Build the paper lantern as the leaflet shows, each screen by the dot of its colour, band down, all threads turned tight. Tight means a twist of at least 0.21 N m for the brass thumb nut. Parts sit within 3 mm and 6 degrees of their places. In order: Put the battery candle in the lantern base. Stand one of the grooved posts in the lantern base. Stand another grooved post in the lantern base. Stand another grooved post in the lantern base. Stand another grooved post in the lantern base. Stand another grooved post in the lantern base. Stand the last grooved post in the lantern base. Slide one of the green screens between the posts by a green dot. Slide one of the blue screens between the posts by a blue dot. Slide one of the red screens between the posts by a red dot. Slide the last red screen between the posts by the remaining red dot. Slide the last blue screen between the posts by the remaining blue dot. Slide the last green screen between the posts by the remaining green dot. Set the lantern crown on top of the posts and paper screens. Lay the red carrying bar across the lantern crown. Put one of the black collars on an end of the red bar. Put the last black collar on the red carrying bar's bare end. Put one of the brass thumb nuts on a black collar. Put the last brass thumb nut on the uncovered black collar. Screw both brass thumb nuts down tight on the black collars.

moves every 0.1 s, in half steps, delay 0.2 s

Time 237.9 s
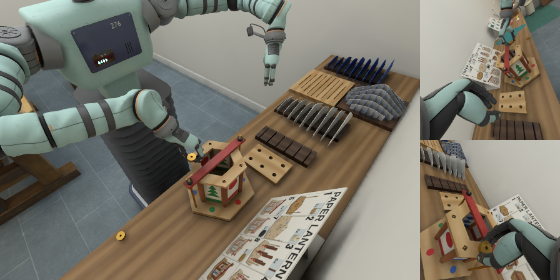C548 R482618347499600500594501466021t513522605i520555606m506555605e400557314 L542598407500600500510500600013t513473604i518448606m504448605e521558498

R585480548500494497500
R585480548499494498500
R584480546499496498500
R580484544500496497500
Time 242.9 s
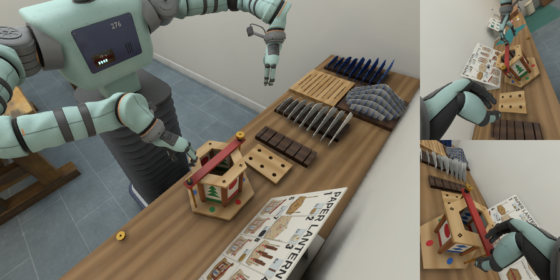C548 R467617337500600500595500468039t512514605i520565606m506566606e378555308 L541598407500600500510500600013t513473604i518448606m504448605e521558498

R405516447500502500500
R405516447
R407516448501502502500
R409516449
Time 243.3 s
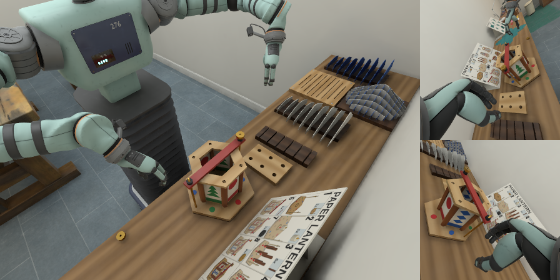C548 R449621327501600500594499467039t512514605i520565606m506566606e361554307 L541598407500600500510500600013t513473604i518448606m504448605e521558498

R411518448500502500500
R414532451498504501500e440478524
R423550456
R441570467501502502500
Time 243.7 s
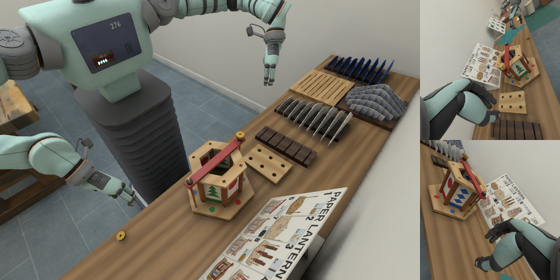C548 R429625315501600500594500466039t512514605i520565606m506566606e341548312 L541598407500600500510500600013t513473604i518448606m504448605e521558498

R461588479501504502500
R480598490
R492600499
R498586501499502498500
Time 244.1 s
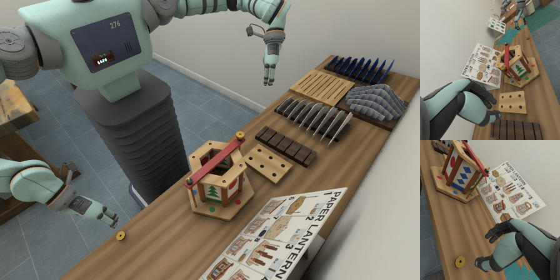C548 R415643307499600501593501463039t512514605i520565606m506566606e336556314 L541598407500600500510500600013t513473604i518448606m504448605e521558498

R500564503
R498534504
R498510501
R500498500
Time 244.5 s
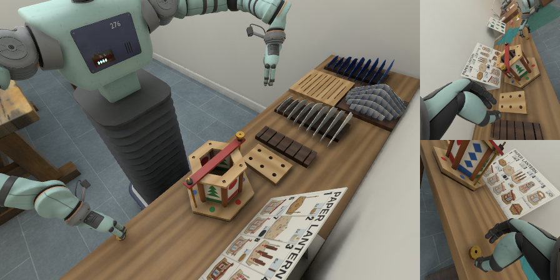C548 R415660307500600501593500463039t512514605i520565606m506566606e337569315 L541598407500600500510500600013t513473604i518448606m504448605e521558498

hold
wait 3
R501496502
hold
hold
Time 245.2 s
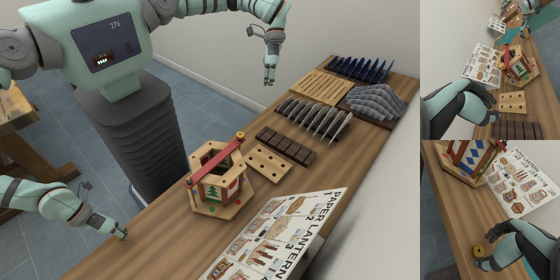C548 R415661307500600501593500463039t512514605i520565606m506566606e338569315 L541598407500600500510500600013t513473604i518448606m504448605e521558498

hold
R498512501
R499528498
R499532498
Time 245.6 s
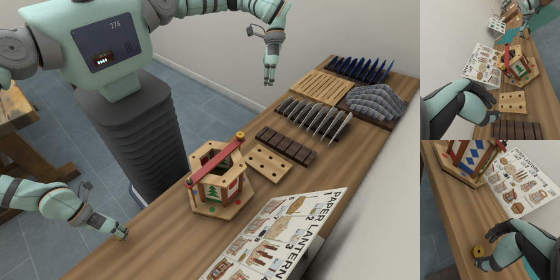C548 R415662307500600501593500463039t512514605i520565606m506566606e338570315 L541598407500600500510500600013t513473604i518448606m504448605e521558498

R498528501498500501500
R500516503
hold
hold
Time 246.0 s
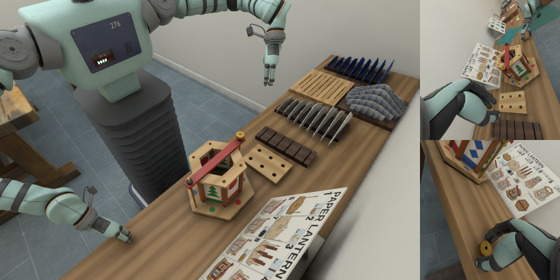C548 R416668307500600500593500463039t512514605i520565606m506565605e339575316 L541598407500600500510500600013t513473604i518448606m504448605e521558498

Rt500504500i500496500m500497500
Rt500506500i500494500m500494500
Rt500506500i500493500
Rt500505500i500492500m500494500
Rt500505500i500492500m500494500
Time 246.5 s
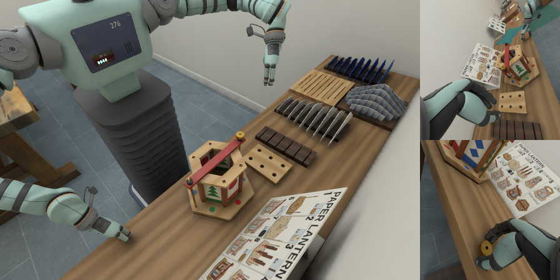C548 R416668307500600500593500463032t513517605i520563606m506562606e339575316 L541598407500600500510500600013t513473604i518448606m504448605e521558498

Rt500505500i500492499m500494500
Rt500503500i499491499m500497500
Rt500502499i499495499
Rt500506498m499496498
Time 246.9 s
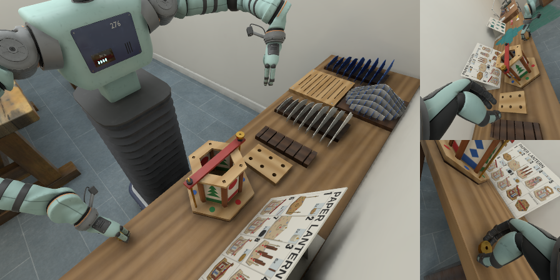C548 R416668307500600500593500463022t513521605i521555606m506556606e339575316 L541598407500600500510500600013t513473604i518448606m504448605e521558498

Rt501511497i499495498m499495498
hold
hold
R506478501
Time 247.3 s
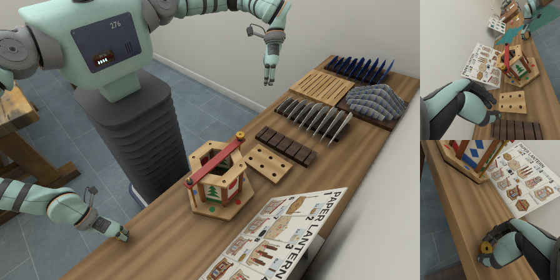C548 R416668307500600500593500463021t513521605i520554606m505555605e339575316 L541598407500600500510500600013t513473604i518448606m504448605e521558498

R518456501502500499500
R544442501502498499500t500507499i499497500m500497499
R567436501e552462472
R578434503501498502500t500509498i499496499m500496499e560464473
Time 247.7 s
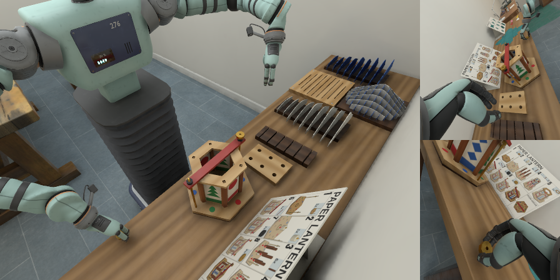C548 R419662307500600501593500463020t513522604i520554605m505555605e342570314 L541598407500600500510500600013t513473604i518448606m504448605e521558498

R579434504500496500500e557468479
R579432510500496500500t500510497i500495498m500495498
R575432515500498500500
R573432519500498500500t500509498
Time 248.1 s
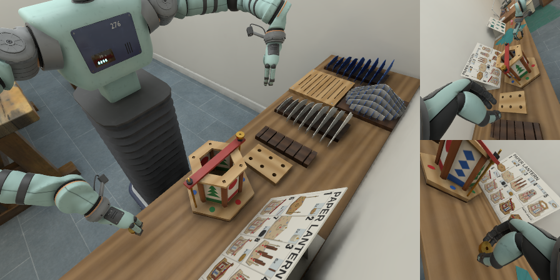C548 R436649307500600501594500465021t512522605i520554606m505556606e354563309 L542598407500600500510500600013t513473604i518448606m504448605e521558498

R572432525500496500500
R572432530
R570432534499498498500
R568432538500496497500
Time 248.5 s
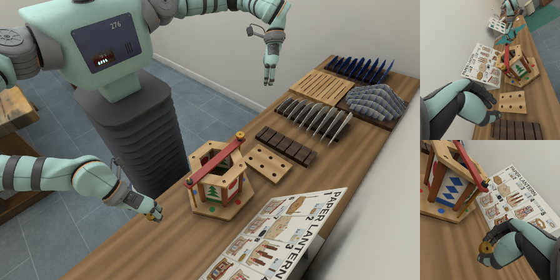C548 R452634312499600501594501467020t512522604i521553605m505555605e366557307 L541598407500600500510500600013t513473604i518448606m504448605e521558498

R564432544
R561434546500498500500
R556442545500498500500e563468509
R541472534
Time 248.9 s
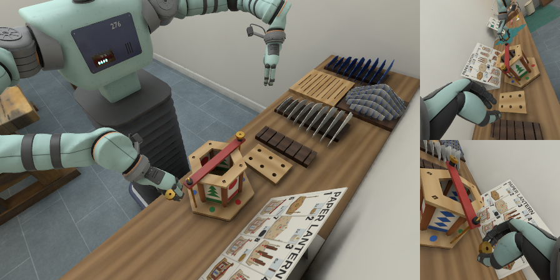C548 R468620321500600501595500469020t512522605i521553605m505555605e379552308 L541598407500600500510500600013t513473604i518448606m504448605e521558498

R523502520500498500500
R507508509
hold
hold
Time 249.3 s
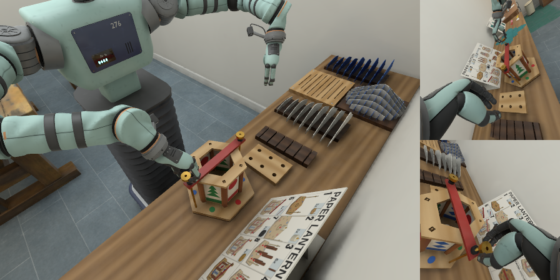C548 R476616327499600501595501470020t512522605i521553605m505555605e387550309 L542598407500600500510500600013t513473604i518448606m504448605e521558498

hold
R497498500
hold
R498498501
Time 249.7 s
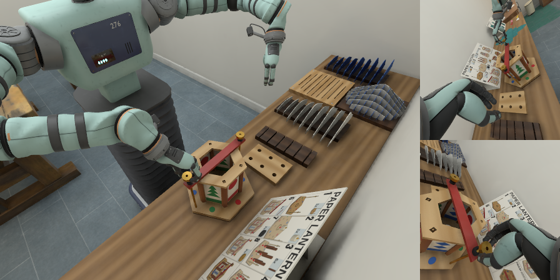C548 R476616327500600501595501470020t512522605i521553605m505555605e386550309 L541598407500600500510500600013t513473604i518448606m504448605e521558498

R501500504497500500500
R501500504496500501500
R500502503t501508498i499497499
R498504501t501507499m500497499
R496508501i499497500
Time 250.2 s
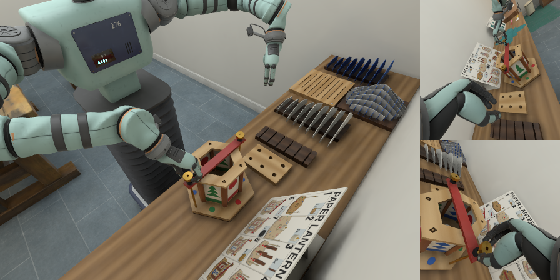C548 R476617327499600499595501470020t512522605i521553605m505555605e388551309 L541598407500600500510500600013t513473604i518448606m504448605e521558498

R496508501
R497504500t500508498
hold
hold
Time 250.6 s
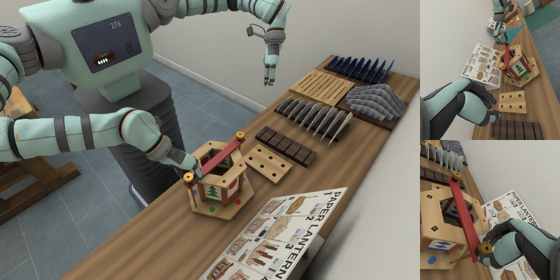C548 R476619328499600499595501470021t513521605i520554606m505556605e388552309 L541598407500600500510500600013t513473604i518448606m504448605e521558498

hold
hold
hold
R494496499
hold
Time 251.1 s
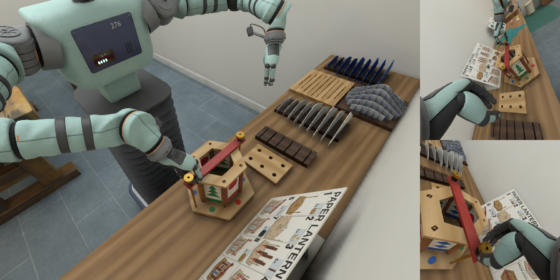C548 R476619327499600499595501470021t512522604i520554606m505556605e388552309 L541598407500600500510500600013t513473604i518448606m504448605e521558498

hold
hold
R497502500502500496500
R497504500505500494500t500505499i499497499
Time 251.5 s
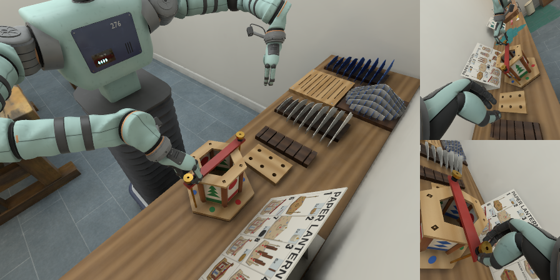C548 R476619327499600499595501470021t512522604i520554606m505556605e388552309 L542598407500600500510500600013t513473604i518448606m504448605e521558498

Rt500502500i500499500m500499500
Rt500499500i500501500m500501500
Rt500499500i500502500m500502500
Rt500498500i500502500m500502500
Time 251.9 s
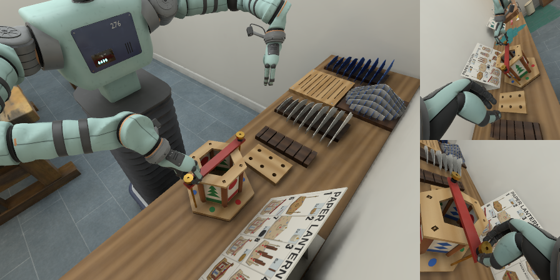C548 R476620327502600501595499470024t512520605i520556606m505557606e386553309 L541598407500600500510500600013t513473604i518448606m504448605e521558498

Rt500498500i500503500m500503500
Rt500495500i500507500m500506500
R497498502t500494500i500509500m500506500
Rt500496500i500506500
Ri500503499
hold
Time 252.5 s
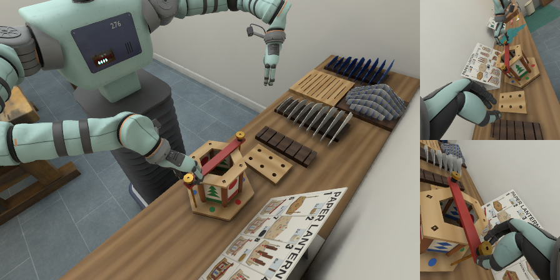C548 R476620328502600501595499470036t512515605i520563606m505563606e386554309 L541598407500600500510500600013t513473604i518448606m504448605e521558498

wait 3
Ri500499500 Lt500501500i500498500
Lt500509502i501489502m500494502
Lt500522502i502476502m500482503
Lt500531500i502471500m501474502
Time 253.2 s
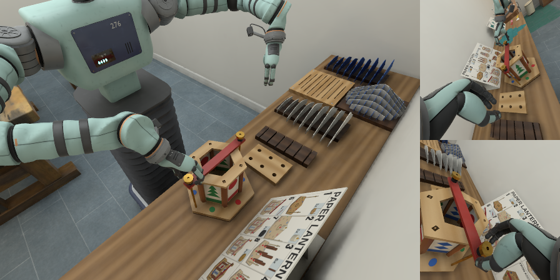C548 R476620328502600501595499470038t512514605i520564605m505564606e386554309 L541598407500600500510500600014t513474604i518447606m504447605e521558498

Rt501501500 Lt500529497i501475497m502473499
Li501485496m502479497
hold
hold
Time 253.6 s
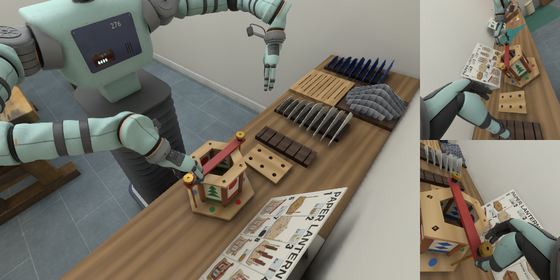C548 R476620328502600501595499470037t513514605i520564605m505564606e386554309 L541598407500600500510500600080t512507604i520414605m505416607e521558498

Li500497499
L489500489500498500500t500495501i500504500m500506500
L477506470500494500500t500489501i500510500m500512500
L465512449500490500500t500487501i500510500m500512500
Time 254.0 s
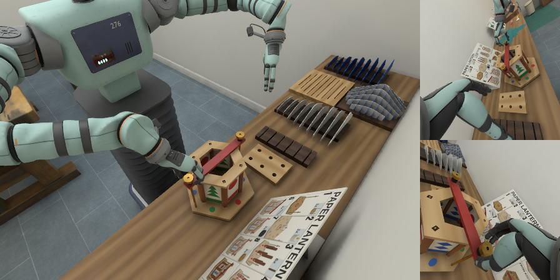C548 R476620328502600501595499470037t513515605i520564605m505564606e386554309 L541599406500600500509500600081t512510603i520414605m506412605e521558497

L456518433500488500500t500487500i500506499m500512500
L449520425500486500500t500488500i500507499m500512500
L448520424499486498500t500494500i500510500m500507500
L447520425499486498500t500494500m500505500
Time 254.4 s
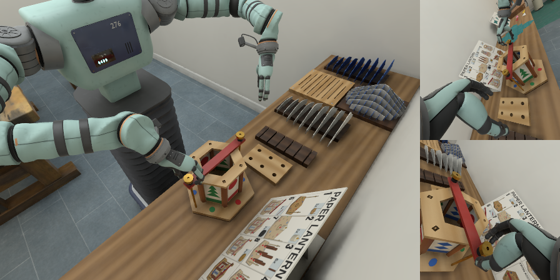C548 R476620328502600501595499470037t513515605i520564605m505564606e386554309 L532603393499600501500499600054t512494604i520426606m505428605e524564487

L448520427500486500500t500496500m500503500
L449520425500486500500i500500499
L451520427499486498500t501493499i500502499m500505499
L458522439499490498500t501500500i500501500m500501500e491536433
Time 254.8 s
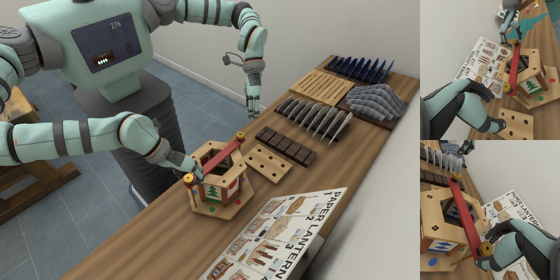C548 R476620328502600501595499470037t513515605i520564605m505564606e386554309 L522608376500600501490499599042t512488604i520434606m505433605e526570471

L469526461499494498500t500501500
L482522481497496500500t500502500i500499500
L494510495498498501500
hold
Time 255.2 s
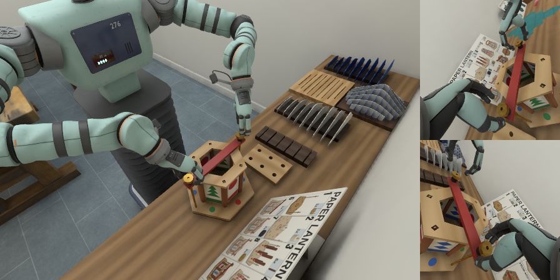C548 R476620327502600501595499470037t513515605i520564605m505564606e386554309 L515614366500600501484499599040t513487604i520435605m505435605e524576461

hold
hold
L498508501
L497520502
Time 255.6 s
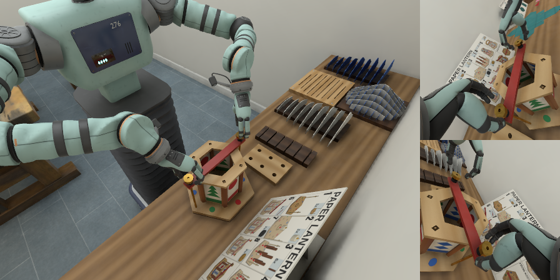C548 R476620328502600501595499470037t513515605i520564605m505564606e386554309 L515614366500600501484499599040t513487604i520434605m505435605e524577461

L497524502
L498520501499500498500
L498510501
hold
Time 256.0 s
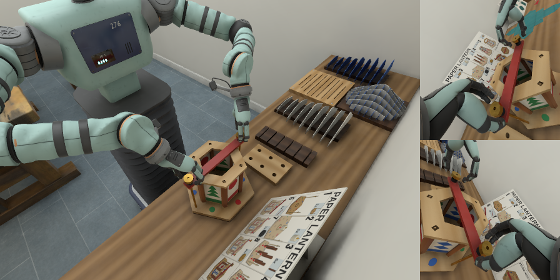C548 R476620327502600501595499470037t513515605i520564605m505564606e386554309 L515619366500600500484500599040t513487604i520434605m505435605e523579462

hold
hold
R498498501500464500500t500499500i500501500m500501500 L498496501500472500500t500499500i500501500
R496500501498426501500 L498496501500446500500
R497496500499414498500 L497496500500438500500
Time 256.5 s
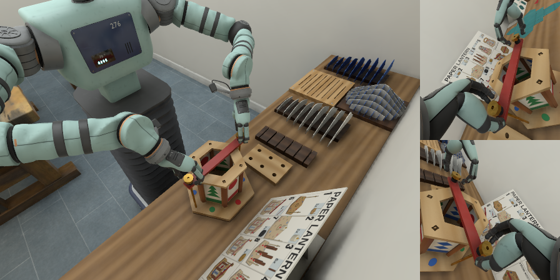C548 R476620328501600501598499480037t513515605i520564605m505564606e386553309 L515620366500600500476500597040t513487604i520434605m505435605e523580461

R500494497498418497500e500524500 L497498500500440500500
R500496497498418497500 L498498501499438498500
R497496500499408498500 L498496501499432498500
R500494503500398497500 L498494501500428500500
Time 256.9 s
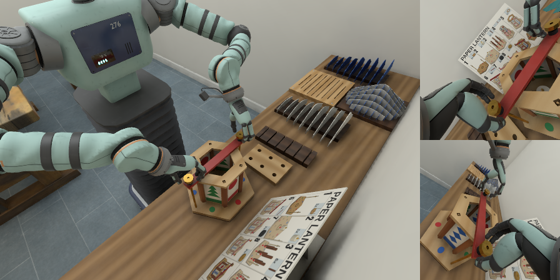C548 R476621327501600500591499542038t513514605i520565605m505565606e385556309 L515620366500600500435500576039t513486604i520435605m505435605e521583455

R498496504500394497500 L497498502502424499500
R498498504499394498500 L498498501502422499500
R500496503497394500500e602518553 L498496501500424500500
R500494503497402500500e599522562 L498496501500428500500e491466439
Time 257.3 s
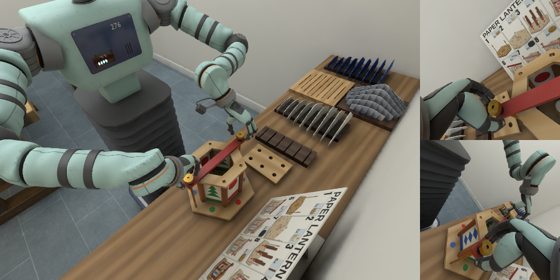C548 R476620327502600501535498594038t513514605i520565605m505565606e399565315 L515620366500600500404500529039t513486604i520435605m505435605e517586443

R498496504497438500500 L497496502500454497500
hold
hold
Rt500503500i500497500m500496500 Lt500498500i500502500m500503500
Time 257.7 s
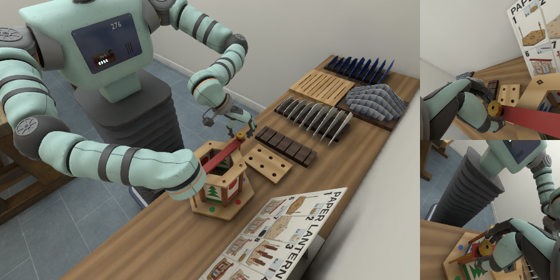C548 R476620327502600502489498599038t513514605i520565605m505565606e411568323 L515620366501600500400501495039t513486604i520435605m505435605e516581435

Rt500505500i500495500m500494500 Lt500496500i500505500m500505500
Rt500505500 Lm500505500
Rt500505500i500495500m500494500 Lt500496500i500504500m500505500
Rt500505500i500495500m500494500 Lt499496500i500504500m500505500
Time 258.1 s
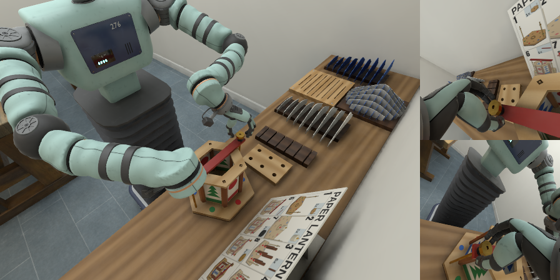C548 R476620327502600501489499599030t513518605i520561605m505560606e411568323 L515620366501600500400501495032t513484604i520439605m505439605e516581435

Rt500505500i500495500m500494500 Li500504500m500505500
Rt500505500i500495500m500494500 Lt500497500i500504500m500505500
Rt500502499i499500500m500498499 Lt500496500i500504500m500505500
Rt500506498i499498499m500497498 Li500499500m500499500
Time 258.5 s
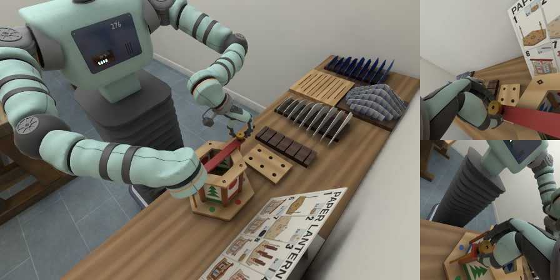C548 R476620327502600501489499599022t513521605i521556606m505555606e411568323 L515620366501600500400501495024t513480604i520443605m505444605e516581435

Rt501510497i499496499m500495497 Lt501500500i500501500m500501499
Rt501512497m500494497 Lt500496499i500502499m500503498
Ri499495499 Lt501492498i499505499m500506498
Rm500494498 Lt501490498i499506499m500507498
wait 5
R497496502
hold
hold
Le502494499
R497496502500508500500 L497496500500508500500
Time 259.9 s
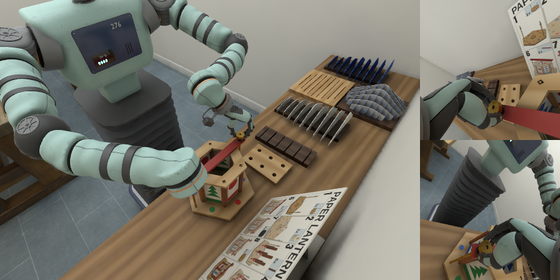C548 R476620327502600501489499599021t512522604i520556605m505555605e411568323 L515620366501600500400501495020t513478604i520444605m506446605e516581435

R497496502500546500500 L497498500500546503500e507516535
R497496502501586502500 L497498502500586503500
R496498501503606500500 L496496501500606500500
R496498501503610500500 L496498501500612500500
